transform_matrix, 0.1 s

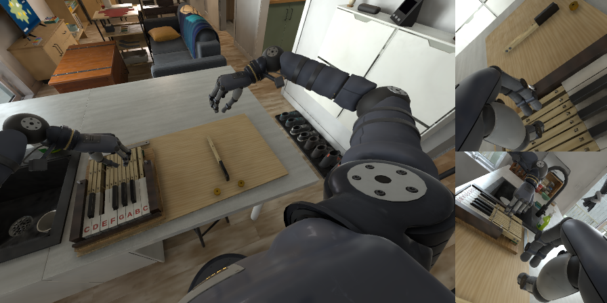R 520 -281 1132, 11 42 -90, 24 87 43, 14, tips 15 32 124, 24 61 125, 6 61 126, -10 40 66, -21 39 59. L 578 85 1025, 0 -4 -100, 18 98 -4, 13, tips 15 -33 124, 24 -61 125, 6 -61 125, -10 -40 66, -21 -39 59. Base. Camera 113 -41 1496, 51 -34 -79, -55 -83 0
right matrix: -0.965 0.238 0.114 0.520 0.264 0.870 0.416 -0.281 0.000 0.432 -0.902 1.132; gripper: 0.014; thumb: 0.015 0.032 0.124; index: 0.024 0.061 0.125; middle: 0.006 0.061 0.126; ring: -0.010 0.040 0.066; little: -0.021 0.039 0.059
left matrix: -0.983 0.183 0.004 0.578 0.183 0.983 -0.037 0.085 -0.010 -0.035 -0.999 1.025; gripper: 0.013; thumb: 0.015 -0.033 0.124; index: 0.024 -0.061 0.125; middle: 0.006 -0.061 0.125; ring: -0.010 -0.040 0.066; little: -0.021 -0.039 0.059
base: 0.000 0.000 0.000

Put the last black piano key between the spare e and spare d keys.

right thumb: 0.015 0.032 0.125; index: 0.023 0.060 0.125; little: -0.021 0.040 0.059
left matrix: -0.983 0.183 0.003 0.560 0.183 0.983 -0.036 0.046 -0.010 -0.035 -0.999 1.030; gripper: 0.011
